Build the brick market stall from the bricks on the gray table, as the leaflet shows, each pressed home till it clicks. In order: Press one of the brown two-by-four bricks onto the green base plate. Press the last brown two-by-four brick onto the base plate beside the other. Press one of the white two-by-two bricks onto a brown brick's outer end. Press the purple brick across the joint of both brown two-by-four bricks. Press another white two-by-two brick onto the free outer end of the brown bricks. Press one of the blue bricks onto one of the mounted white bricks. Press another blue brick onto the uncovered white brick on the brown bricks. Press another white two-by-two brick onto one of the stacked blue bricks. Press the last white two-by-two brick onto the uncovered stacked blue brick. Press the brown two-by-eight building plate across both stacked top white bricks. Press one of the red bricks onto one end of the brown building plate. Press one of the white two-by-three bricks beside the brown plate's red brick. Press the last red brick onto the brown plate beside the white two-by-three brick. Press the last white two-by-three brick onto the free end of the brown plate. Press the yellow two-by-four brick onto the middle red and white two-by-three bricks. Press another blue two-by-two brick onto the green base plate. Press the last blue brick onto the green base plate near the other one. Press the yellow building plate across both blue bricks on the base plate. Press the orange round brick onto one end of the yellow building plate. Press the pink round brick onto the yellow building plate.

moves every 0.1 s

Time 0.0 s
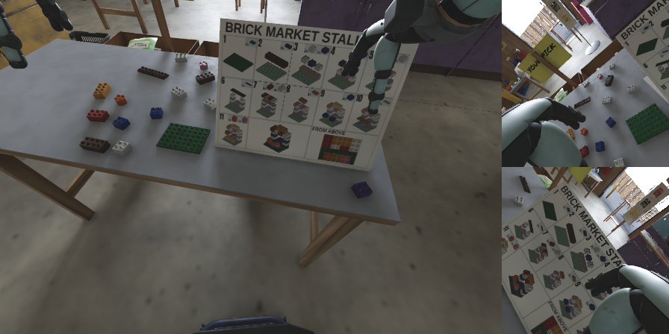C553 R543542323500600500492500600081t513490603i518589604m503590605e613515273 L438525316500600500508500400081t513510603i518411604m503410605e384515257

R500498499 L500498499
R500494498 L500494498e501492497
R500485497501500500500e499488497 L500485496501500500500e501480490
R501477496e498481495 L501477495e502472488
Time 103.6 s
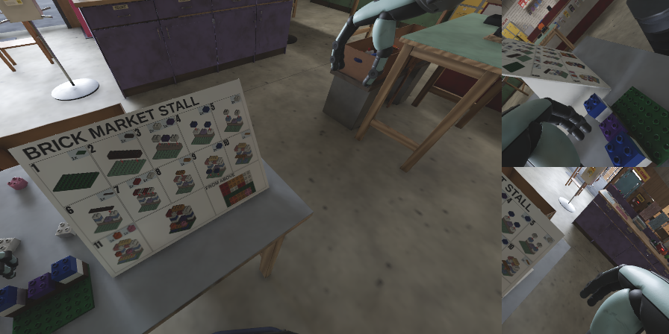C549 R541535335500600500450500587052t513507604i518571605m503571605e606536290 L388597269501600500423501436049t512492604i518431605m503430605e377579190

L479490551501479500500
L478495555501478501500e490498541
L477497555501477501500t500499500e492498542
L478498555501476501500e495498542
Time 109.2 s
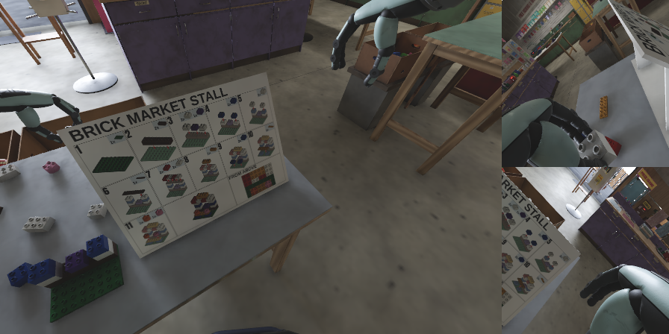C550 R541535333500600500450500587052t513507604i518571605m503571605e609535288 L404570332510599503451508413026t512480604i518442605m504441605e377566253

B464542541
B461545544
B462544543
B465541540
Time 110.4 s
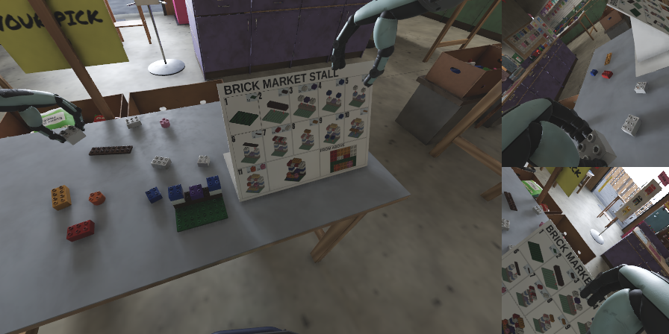C549 R541535334500600500450500587052t513507604i518571605m503571605e606536289 L404570333511599503451508413026t512480604i518442605m504441605e376567251

hold
hold
hold
hold
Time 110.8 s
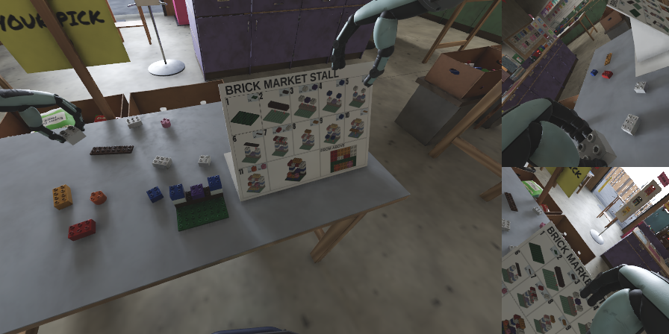C549 R541535334500600500450500587052t513507604i518571605m503571605e607536289 L404570333511599503451508413026t512480604i518442605m504441605e376567251

hold
L514499494500506499500
L529500490501512498500
L541502488501518498500
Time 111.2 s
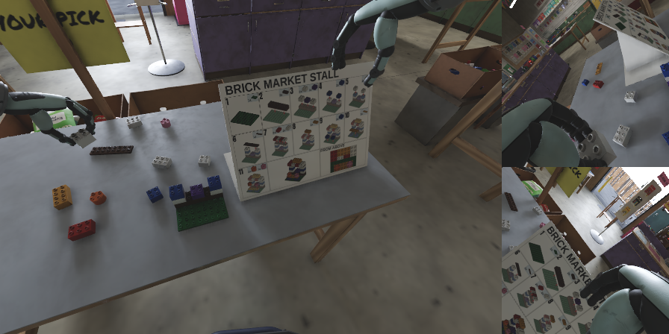C549 R541535334500600500450500587052t513507604i518571605m503571605e607536289 L413571331513599502441510420026t512480604i518442605m504441605e377568252

L551505486500522497500
L555510485499523496500e517517518
L556515485499524496500
L554521486499524496500
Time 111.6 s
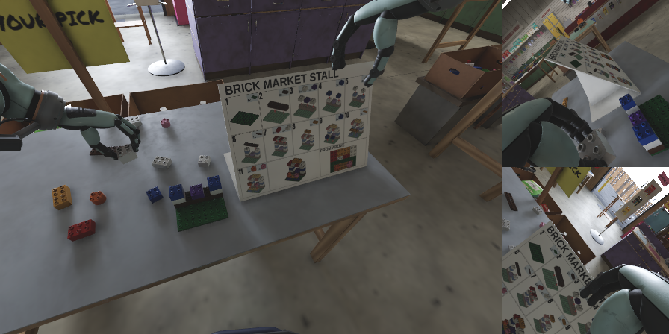C549 R541535334500600500450500587052t513507604i518571605m503571605e607536289 L437577325517599496417512446026t512480604i518442605m504441605e383574258

L550526487499522496500
L540531489499517497500e524527510
L529533492499512498500e522527504
L517529495499507498500e516522500
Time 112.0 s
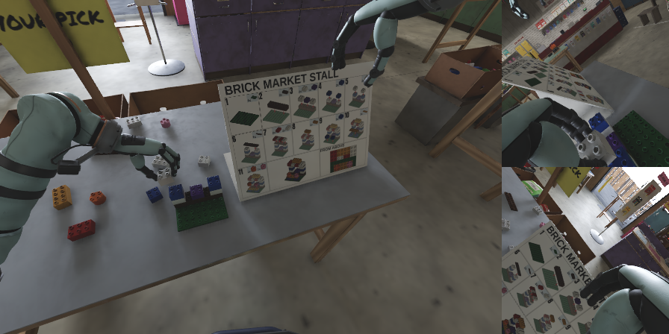C549 R541535334500600500450500587052t513507604i518571605m503571605e606536289 L452590321519598491407515465026t512480604i518442605m504441605e392585262

L507522497500503499500
L502511498
L501502499
hold
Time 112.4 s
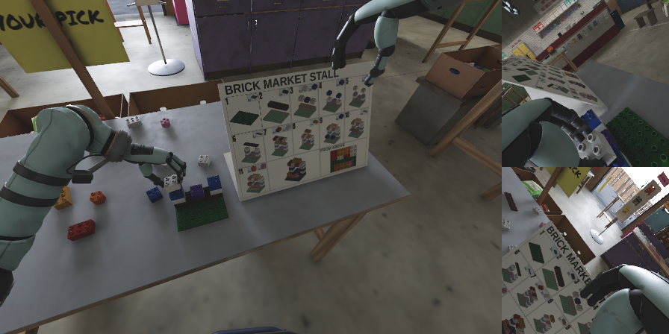C549 R541535334500600500450500587052t513507604i518571605m503571605e607535289 L454596321519598490407515468026t512480604i518442605m504441605e394589261

hold
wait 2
L499498499t504474490
L498498498
hold
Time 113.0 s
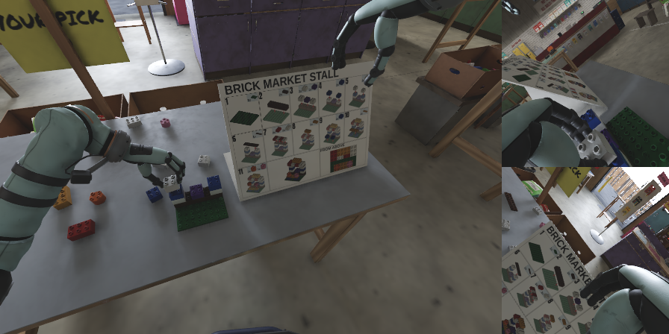C549 R541535334500600500450500587052t513507604i518571605m503571605e607536289 L453596320519598490407515468026t513480604i518442605m504441605e394589261

hold
hold
L499502500500501500500
L498506500499502499500
L499505499
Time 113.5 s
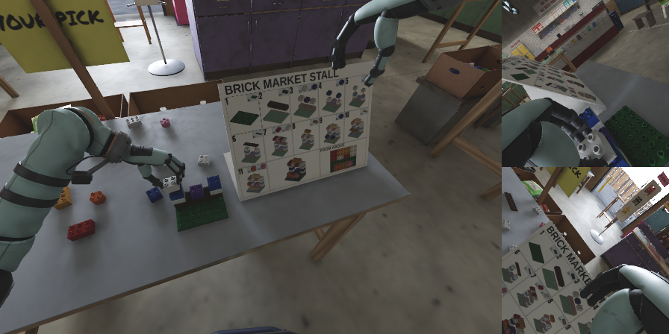C549 R541535334500600500450500587052t513507604i518571605m503571605e606536289 L453598321520597489406516469026t513480604i518442605m504441605e394590261

L500502499
L501500498
L502499498
L502498498
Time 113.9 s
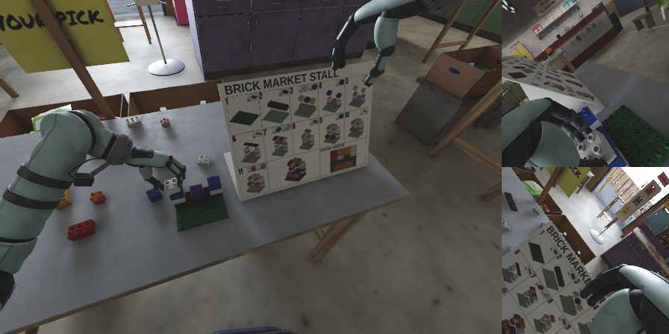C549 R541535334500600500450500587052t513507604i518571605m503571605e606535289 L453599320520597489406516469026t513480604i518442605m504441605e395590260

L503498498501500501500
L503499497503499505500
L504499497505499510500
L504500497507500513500
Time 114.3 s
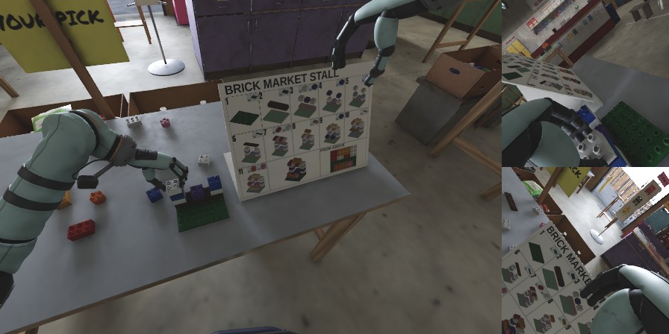C549 R541535334500600500450500587052t513507604i518571605m503571605e607535289 L455599320512599493405510469026t513480604i518442605m504441605e394589261

L504501497506500512500
L502502498504499507500
L501505499
L500508499e506508498
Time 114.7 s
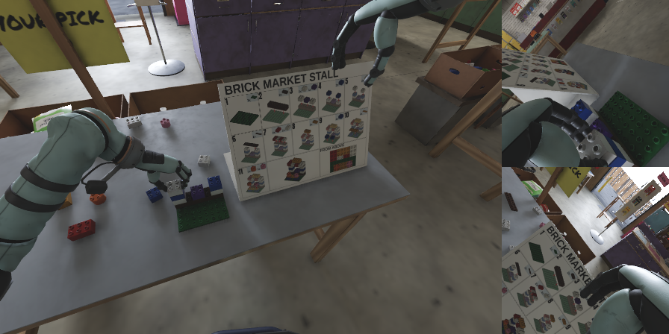C549 R541535334500600500450500587052t513507604i518571605m503571605e606536289 L455600320500600500405500468026t513480604i518442605m504442604e394588262

L500509499t502474491m500508498e506509498
L500507499
hold
L499507499499501500500
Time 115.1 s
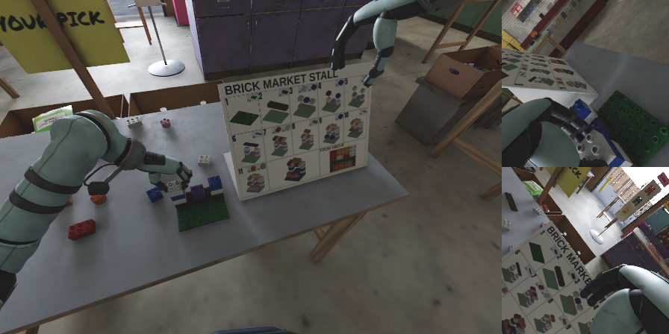C549 R541535334500600500450500587052t513507604i518571605m503571605e606536290 L455601320501600500405501468026t513481604i517443605m504442604e395589262

hold
hold
L499501499t502479494i500513496m500506498
L499497499t501493499i500505499m500502500
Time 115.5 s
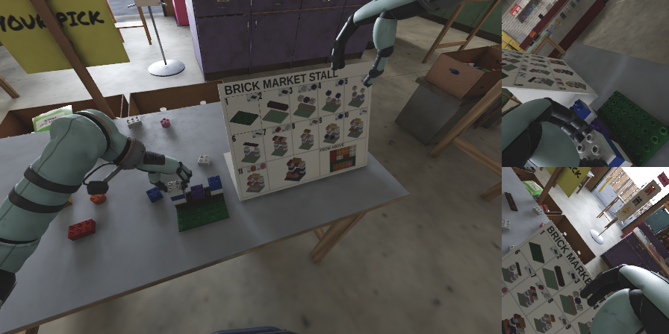C549 R541535334500600500450500587052t513507604i518571605m503571605e606536290 L455600320501600500405501469026t513481604i517443605m504442604e394589263

L500497499t500501500i500499500m500499500
Lt500501500
L500497498t500501500i500498500m500498500
L500495499500499500500t500501500i500498500m500498500
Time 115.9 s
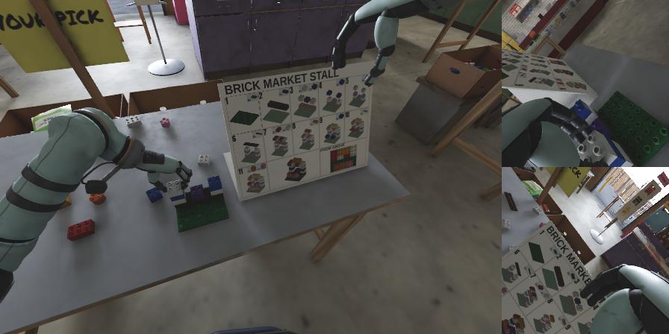C549 R541535334500600500450500587052t513507604i518571605m503571605e607535289 L455600319501600499405500469031t513483604i518440605m504440605e394588262

L500485502500497500500t500506500i500494500m500495500
L502475506499494499500t500510500i500489500m500489500
L504476514497487499500i500491500m500491500
L505483523496479498500t500505500e509490516
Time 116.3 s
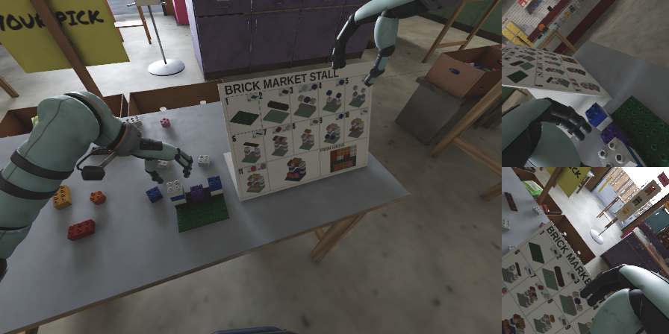C549 R541535334500600500450500587052t513507604i518571605m503571605e607535289 L456593322501600498408500462045t513490604i518432605m503432605e394582267

L506490527496474497500e513496514
L507495528496473497500e513498512
L507499527496473496500e513500511
L507502527497473496500e514502510
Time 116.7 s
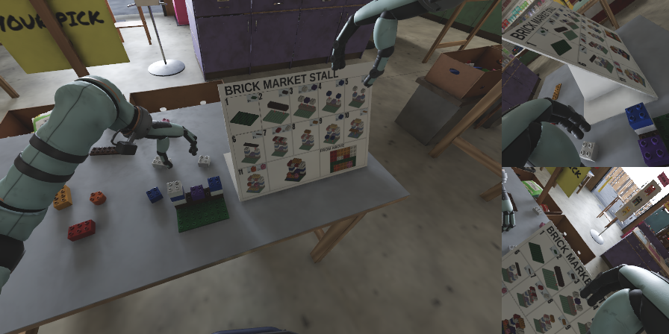C549 R541535334500600500450500587052t513507604i518571605m503571605e606536289 L459590336509599491433500426052t513493604i518429605m504429605e399580272

L506505528498473496500
L506508528498473495500
L507513527499473495500
L506520525500473495500
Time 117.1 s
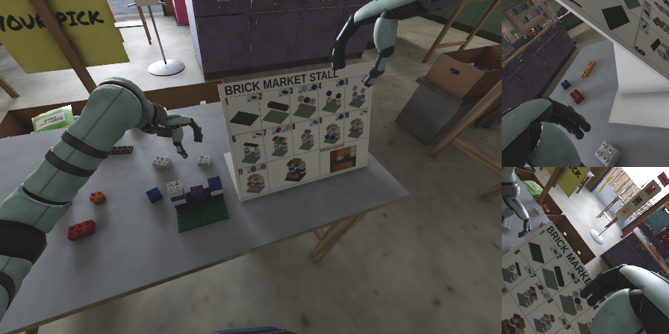C549 R541535334500600500450500587052t513507604i518571605m503571605e606536289 L462594349519598493468499405052t513493604i518429605m504429605e405582276

L505527521500477496500
L504531516500483497500
L502528509501490498500
L501523503501495499500
